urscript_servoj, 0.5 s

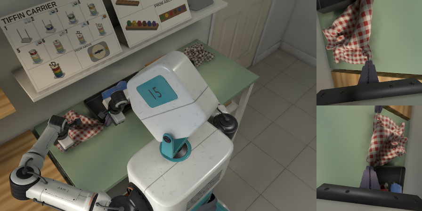R joints 95 20 -104 91 -105 65 -11, 565 -32 838, 37 11 -92, 93 -7 37, 2. L joints 100 35 -112 85 -92 65 -36, 590 203 827, 26 0 -97, -96 -4 -26, 2. Torso joints 290. Base. Camera -255 375 1942, 50 -46 -74, -67 -74 0
servoj([1.6600, 0.3512, -1.8084, 1.5808, -1.8350, 1.1351, -0.1952]) # right
rq_move(250) # right
servoj([1.7477, 0.6121, -1.9599, 1.4913, -1.6103, 1.1260, -0.6242]) # left
rq_move(251) # left
set_torso([0.290])
set_base([0.000, 0.000, 0.0000])

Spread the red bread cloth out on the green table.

servoj([1.7721, 0.3800, -1.8161, 1.7882, -1.9018, 1.2660, -0.0394]) # right
rq_move(255) # right
servoj([1.8770, 0.7734, -1.9714, 1.8683, -1.8102, 1.1303, -0.4013]) # left
rq_move(255) # left
set_base([0.000, 0.000, 0.0001])
